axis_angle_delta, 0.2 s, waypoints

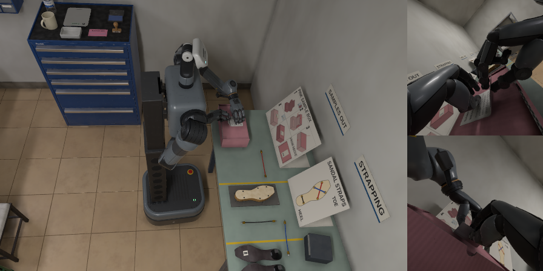R 334 103 121, 88 -10 -47, 46 -5 88, 2, tips 16 35 123, 24 53 124, 6 55 123, -14 42 56. L 388 88 108, 10 -55 -83, -13 82 -56, 9, tips 17 -38 121, 25 -64 124, 6 -64 125, -14 -64 121. Base. Camera -114 -969 1543, 16 55 -82, 98 -16 9

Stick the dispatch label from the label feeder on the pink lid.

right position: 0.3 -0.1 0.9; gripper: 0.1; thumb: 0.0 0.2 -0.1; index: 0.0 0.0 0.0; middle: 0.0 0.0 0.0; ring: 0.0 0.0 0.0
left position: -0.1 -0.1 -0.9; rotation: 0.85 0.51 0.13 0.4; gripper: 3.6; thumb: -0.1 2.8 0.4; index: 0.0 0.0 0.0; middle: 0.0 -0.1 -0.1; ring: 0.0 0.0 0.0
base: 0.0 0.0 0.0
